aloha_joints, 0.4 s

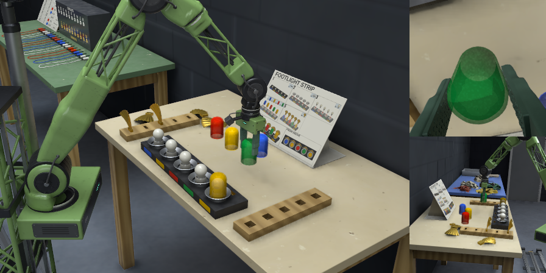R joints -10 28 113 0 39 157, 742 115 130, 0 0 -100, -54 84 -1, 56. Torso joints 547. Base. Camera 580 -1455 959, 0 90 -44, 100 0 0
[-0.168, 0.483, 1.968, -0.008, 0.687, 2.744, 0.53, 0.547, 0.000, 0.000, 0.000]

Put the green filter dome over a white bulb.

[-0.133, 0.324, 2.165, -0.005, 0.654, 2.723, 0.51, 0.547, 0.000, 0.000, 0.000]
